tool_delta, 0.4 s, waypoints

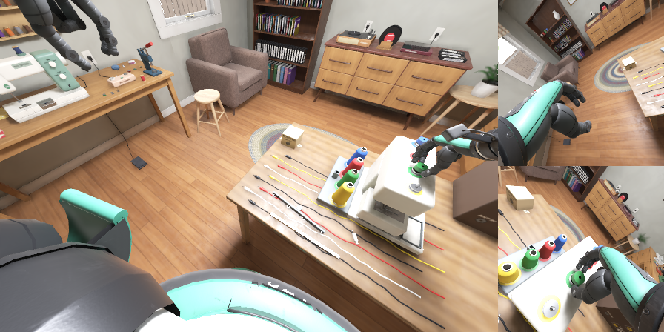R 497 379 305, 1 100 -2, 28 2 96, 35, tips 15 21 124, 24 72 125, 7 72 125, -10 40 66, -22 40 59. L -272 95 338, 5 99 13, -34 14 -93, 40, tips 15 -19 125, 24 -74 126, 6 -74 125, -10 -40 66, -21 -40 59. Base. Head 20 48. Camera 643, -1 77 64, 100 2 0

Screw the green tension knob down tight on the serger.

R500500498498500421501t500499500i500499500m500500500r500501500l500500499 L499500500500500500501t500500500i500499500m500500500r500500500l500500500 B500500499 E498500
